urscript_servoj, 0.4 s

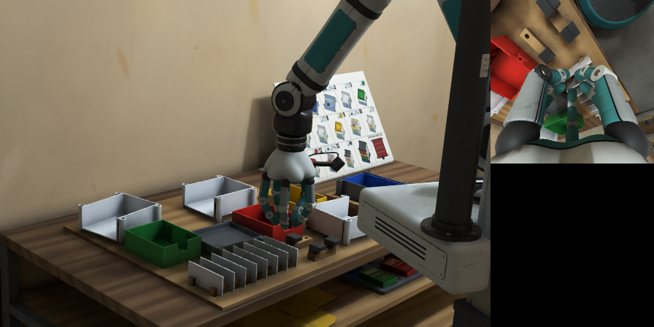R joints -35 20 127 -1 34 -74, 399 235 904, 0 -1 -100, -34 94 -1, 25, tips 0 -20 147, 19 -6 146, 12 16 147, -12 17 146, -19 -6 146. Torso joints 685. Base. Camera -932 890 1447, 89 -37 -28, -37 -93 5
servoj([-0.6070, 0.3449, 2.2104, -0.0135, 0.5885, -1.2945])
rq_move(215)
set_thumb([0.000, -0.020, 0.147])
set_index([0.019, -0.006, 0.146])
set_middle([0.012, 0.016, 0.147])
set_ring([-0.012, 0.017, 0.146])
set_little([-0.019, -0.006, 0.146])
set_torso([0.685])
set_base([0.000, 0.000, 0.0000])

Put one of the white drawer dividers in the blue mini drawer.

servoj([-0.6168, 0.3814, 2.2112, -0.0038, 0.5508, -1.3109])
set_index([0.019, -0.007, 0.146])
set_middle([0.012, 0.016, 0.146])
set_little([-0.020, -0.006, 0.146])
